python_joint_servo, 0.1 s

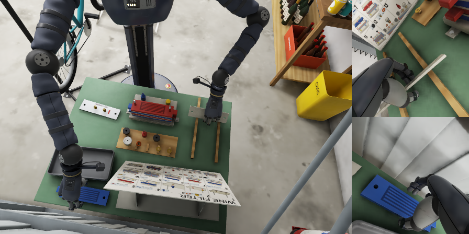R joints 73 25 -112 37 68 -34 59, 735 -341 829, 0 0 -100, 93 -38 0, 63, tips 15 8 125, 24 85 125, 7 86 125, -10 40 66, -21 39 59. L joints 44 58 -77 104 35 -43 33, 494 256 817, 0 14 -99, -89 46 6, 20, tips 15 -29 124, 24 -65 125, 6 -65 125, -10 -40 65, -21 -39 59. Torso joints 765. Camera 892 -66 1751, -41 16 -90, 21 97 8
right.servo_j([1.282, 0.441, -1.949, 0.649, 1.193, -0.596, 1.023])
right.gripper.move(0.063)
right.move_thumb(0.015, 0.008, 0.125)
right.move_index(0.024, 0.085, 0.125)
right.move_middle(0.007, 0.086, 0.125)
right.move_ring(-0.010, 0.040, 0.066)
right.move_little(-0.021, 0.039, 0.059)
left.servo_j([0.762, 1.018, -1.339, 1.822, 0.607, -0.757, 0.569])
left.gripper.move(0.020)
left.move_thumb(0.015, -0.029, 0.124)
left.move_index(0.024, -0.065, 0.125)
left.move_middle(0.006, -0.065, 0.125)
left.move_ring(-0.010, -0.040, 0.065)
left.move_little(-0.021, -0.039, 0.059)
torso.move(0.765)

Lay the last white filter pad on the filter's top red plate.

right.move_thumb(0.015, 0.007, 0.125)
right.move_index(0.024, 0.086, 0.125)
right.move_ring(-0.010, 0.040, 0.065)
right.move_little(-0.021, 0.040, 0.059)
left.servo_j([0.759, 1.024, -1.339, 1.826, 0.604, -0.754, 0.571])
left.gripper.move(0.030)
left.move_thumb(0.015, -0.023, 0.124)
left.move_index(0.024, -0.070, 0.125)
left.move_middle(0.006, -0.070, 0.125)
left.move_little(-0.021, -0.039, 0.060)
